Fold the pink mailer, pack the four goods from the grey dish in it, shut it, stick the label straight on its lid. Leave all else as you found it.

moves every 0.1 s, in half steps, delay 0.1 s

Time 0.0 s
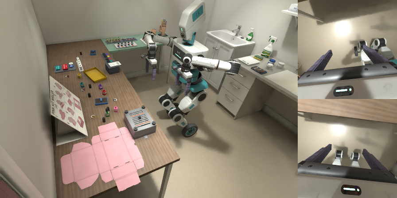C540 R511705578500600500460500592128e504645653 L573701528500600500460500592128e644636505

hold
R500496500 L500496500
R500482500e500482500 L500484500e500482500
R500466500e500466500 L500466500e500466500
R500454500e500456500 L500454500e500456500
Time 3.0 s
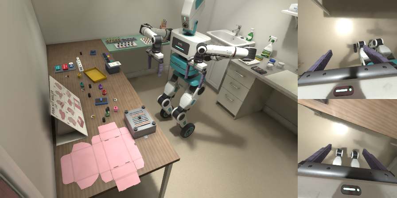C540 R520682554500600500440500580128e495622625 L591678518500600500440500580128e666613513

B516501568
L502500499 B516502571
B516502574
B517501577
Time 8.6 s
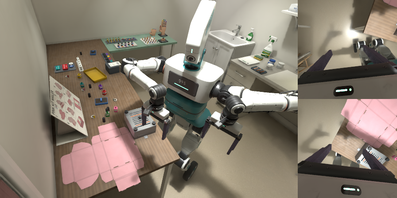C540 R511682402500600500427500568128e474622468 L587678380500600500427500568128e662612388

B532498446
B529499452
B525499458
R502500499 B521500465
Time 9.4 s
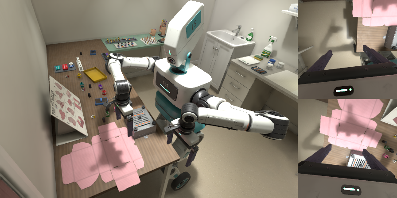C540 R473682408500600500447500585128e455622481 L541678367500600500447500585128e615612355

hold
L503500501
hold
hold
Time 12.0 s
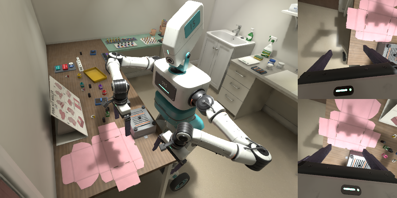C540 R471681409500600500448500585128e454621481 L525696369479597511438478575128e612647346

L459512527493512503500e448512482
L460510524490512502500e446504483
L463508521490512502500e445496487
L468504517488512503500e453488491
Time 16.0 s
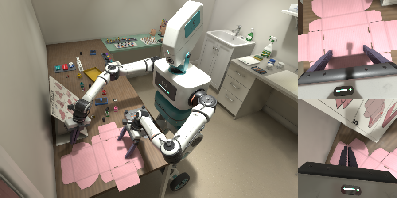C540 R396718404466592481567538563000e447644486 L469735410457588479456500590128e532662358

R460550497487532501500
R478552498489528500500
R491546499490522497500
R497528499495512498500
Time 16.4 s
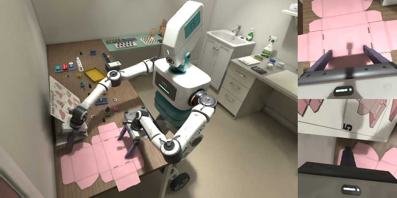C540 R389728404462591482580542543000e451652480 L469735410457588479456500590128e532662358

R499510498
hold
R499502498500500500500
R498504501
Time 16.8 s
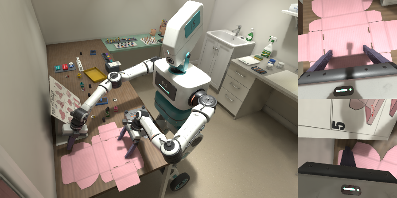C540 R389731404462591482582542539000e452654479 L469735410457588479456500590128e532662358

R498514501
R498524501
R500528500
R499526503
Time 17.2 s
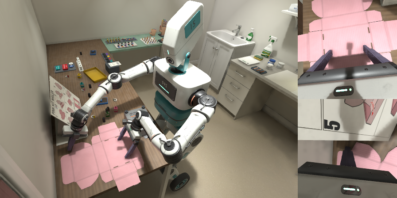C540 R389734404462591482582542539000e452655479 L469735410457588479456500590128e532662358

R501516504
R506506504
R508504503
R510502504
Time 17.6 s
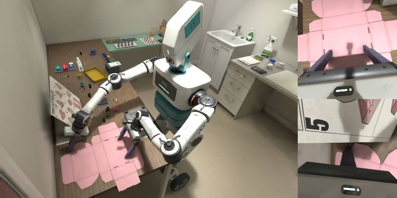C540 R389736405461590481581543539000e452657480 L469735410457588480456500590128e532662358

R512492504
R511480500501500497500
R513472499502500495500
R516466502502500493500
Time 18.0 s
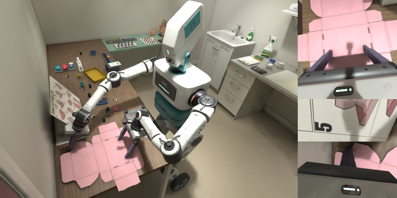C540 R390733405461590482581543539000e450655482 L469735411457588480457500590128e532662358

R521456505504500490500
R529448508507498486500
R540444510508498482500
R552446516509498479500
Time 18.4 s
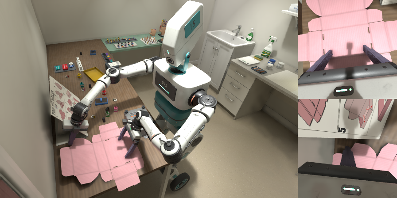C540 R392722407466593485584538539000e449649484 L470735411457588480457500590128e532662358

R564450520509498479500 L498520494
R572458525509498479500
R573468527507498480500
R571476526506498483500
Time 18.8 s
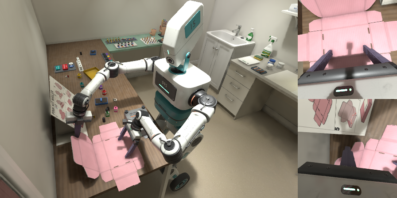C540 R404710413477597490588525541000e446641488 L470735411457588480457500590127e532662358

R555468519506498487500
R534456510503500492513
R513460501
R497472497501500497540
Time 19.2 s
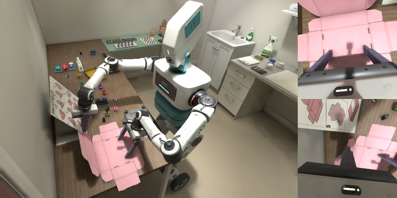C540 R414702416483598492589519542000e445636494 L470735411457588480457500590127e532662358

R490486496501500497532
R486494493499500498538
R484498491
R484500493
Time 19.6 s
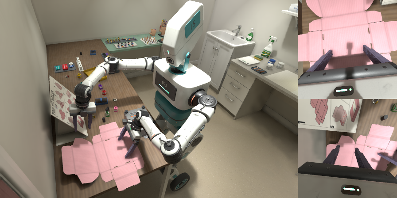C540 R412698415484598492589518542069e446634492 L470735411457588480457500590127e532662359

R490500496
hold
hold
hold
hold
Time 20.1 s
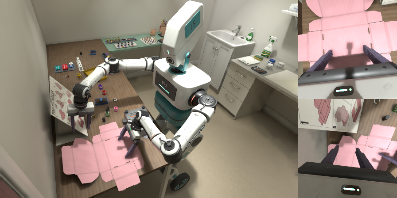C540 R411698415484598492589518542069e446634491 L470735411457588480457500590127e532662358

hold
R497504497
R497506497
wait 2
R497502499
R497506499502500499516
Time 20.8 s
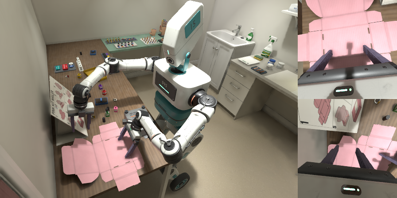C540 R411698414484598492589518542069e446634490 L470735411457588480457500590127e532662358

R493526498
R488554498502500499540
R483582496501502497540
R481598495499502498540
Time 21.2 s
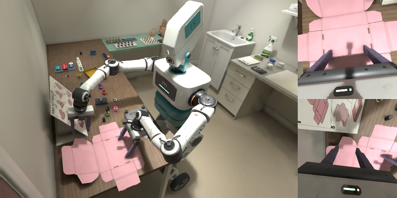C540 R409706414485599493589517542069e446637489 L470735411457588480457500590127e532662359

R485604495500502500540
R488598496500502500540
R495574498500500500540
R503540501499500498500
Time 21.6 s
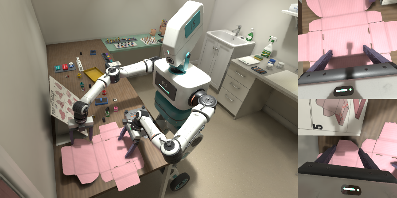C540 R406727414486599494590516541103e448648485 L470735411457588480457500590127e532662359

R510492504501500497482
R519456510502500495460
R525442509503500492460
R529448512504500490460
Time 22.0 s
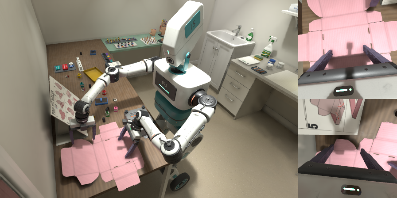C540 R410723415488599494590513541110e447648487 L470735411457588480457500590127e532662359

R529462512506500489460
R529476514506500489460
R529490512504500490460
R526496511504500490460
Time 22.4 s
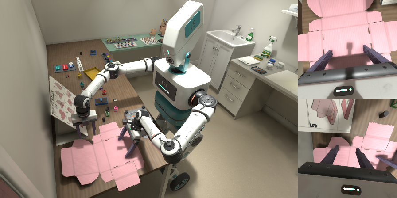C540 R417716418496600498591505542070e446643489 L470735411457588480457500590127e532662359

R516500507503500492460
R504502500500500496460
R497504499501500497474
R497504499502500499470
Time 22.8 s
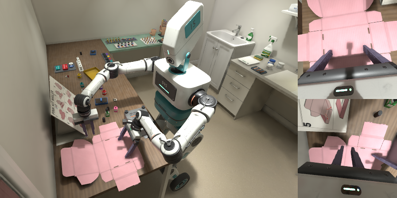C540 R420715420500600500591500542030e446643490 L470735411457588480457500590127e532662359

hold
hold
hold
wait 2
R488504496499500503540
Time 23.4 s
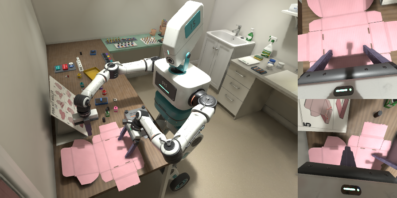C540 R420715420500600500591500542000e446643489 L470735411457588480457500590127e532662359

R479508491498500505540
R476510488498500505540
R473508487497500503540
R474508489497500503540
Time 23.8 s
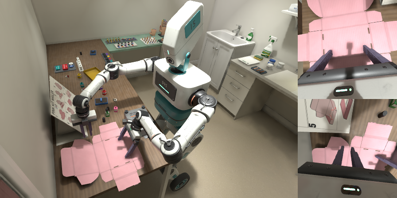C540 R416716418497600499591504542038e447644488 L470735411457588480457500590127e532662359

R474508489498500505540
R474508489498500505540
R476508488498500505540
R476510488500500504522
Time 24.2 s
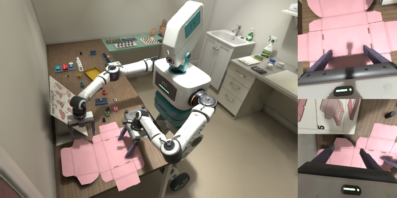C540 R410717415493600497591507541115e448645485 L470735411457588480457500590127e532662359

R478512489500500504500
R484520491
R487528494499500503500
R491534495
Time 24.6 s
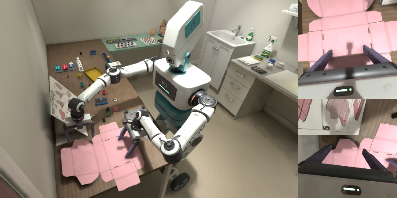C540 R407720414491600496590510541127e450646481 L470735411457588480457500590127e532662359

R495538498
R497538499
R500536500
R502532499
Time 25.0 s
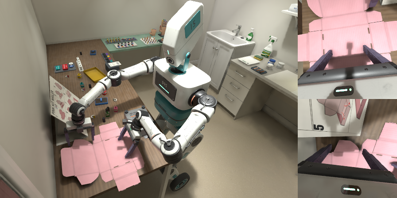C540 R406728413490599496590510541127e451651479 L470735411457588480457500590127e532662359

R503528501
R510514503
R516494507499500498500
R517476510500500496500
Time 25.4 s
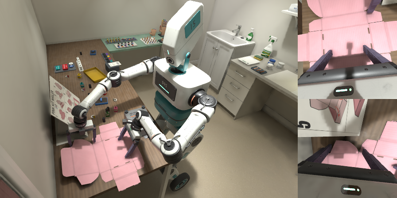C540 R408732414490599496590511542127e451653480 L470735411457588480457500590127e532662359

R521468509502500495500
R525466509503500492500
R529464512504500490500
R534464515504500490500e493472514 Le501508502
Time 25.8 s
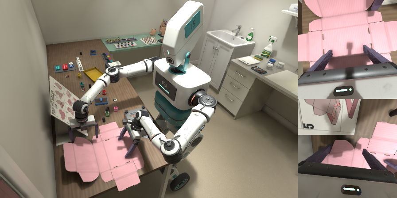C540 R412724416494600497591507541127e448649486 L470735411457588480457500590127e532662358

R536466514504500490472
R528472510503498492500
R517478506502498495500
R507488502
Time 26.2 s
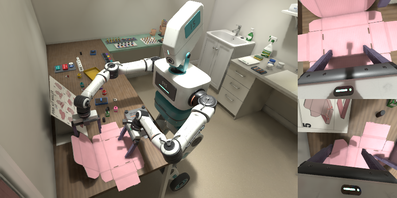C540 R419716419499600499591501541108e446643489 L470735411457588480457500590127e532662358

hold
hold
R499502498500500500460
R499502498500500500460
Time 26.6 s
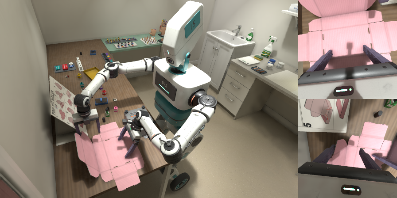C540 R419715420500600500591500541090e446642490 L470735411457588480457500590127e532662358

R498504501502500499460
R498504501502500499460
R500504500500500500460
R499504498500500500460
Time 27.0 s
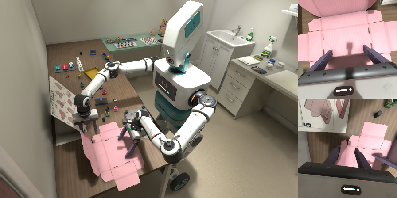C540 R420715420500600500591500541060e446642489 L470735411457588480457500590127e532662359

hold
R499504498500500500460
hold
R498502501
